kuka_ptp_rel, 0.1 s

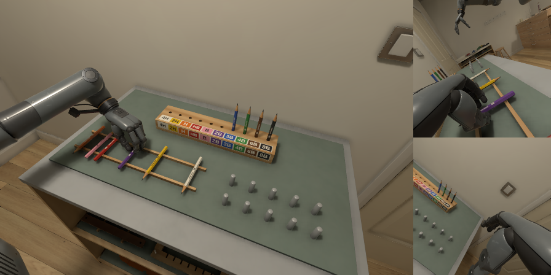R joints 51 92 -31 119 92 -66 22, 565 -279 333, 0 1 -100, 92 38 0, 96, tips 17 -13 122, 29 106 123, 6 107 125, -18 107 121. L joints -4 51 10 99 104 -89 -65, 429 360 40, -8 -30 -95, -33 91 -26, 20, tips 17 -28 124, 25 -65 124, 6 -65 125, -13 -40 67. Torso joints 643. Base. Camera 209 -131 562, 56 46 -69, 66 -75 4

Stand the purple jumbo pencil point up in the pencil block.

L: PTP_REL {A1 0.10, A2 -0.12, A3 -0.17, A4 -0.39, A5 -0.13, A6 0.02, A7 -0.34}
L: GRIP(19.9)
